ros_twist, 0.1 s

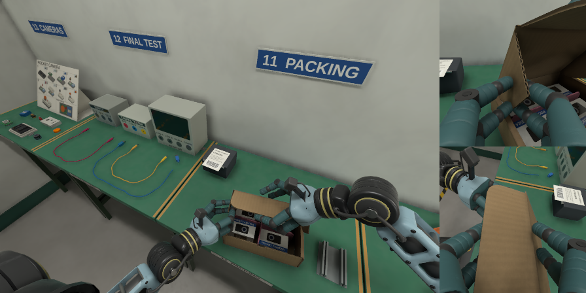R 404 -9 205, 11 73 -67, 99 -1 15, 52, tips 18 -37 131, 19 31 131, -19 39 131, -19 -33 131. L 415 89 119, 88 -46 -13, -45 -89 9, 0, tips 19 7 132, 19 -6 131, -19 -7 131, -19 7 130. Base. Camera 130 26 635, 71 24 -67, 32 -95 0

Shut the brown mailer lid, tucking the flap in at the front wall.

right_twist: {linear: {x: 0.006, y: -0.028, z: -0.012}, angular: {x: 0.12, y: 0.01, z: 0.01}}
right_gripper: {position: 0.055}
right_thumb: {thumb_x: 0.000, thumb_y: -0.010, thumb_z: 0.001}
right_index: {index_x: 0.000, index_y: 0.015, index_z: -0.002}
right_middle: {middle_x: 0.000, middle_y: 0.000, middle_z: 0.000}
right_ring: {ring_x: 0.000, ring_y: -0.012, ring_z: -0.003}
left_twist: {linear: {x: 0.001, y: -0.026, z: -0.003}, angular: {x: 0.00, y: 0.00, z: 0.00}}
left_gripper: {position: 0.000}
left_thumb: {thumb_x: 0.000, thumb_y: 0.000, thumb_z: 0.000}
left_index: {index_x: 0.000, index_y: 0.000, index_z: 0.000}
left_middle: {middle_x: 0.000, middle_y: 0.000, middle_z: 0.000}
left_ring: {ring_x: 0.000, ring_y: 0.000, ring_z: 0.000}
cmd_vel: {linear: {x: 0.000, y: 0.000}, angular: {z: 0.00}}
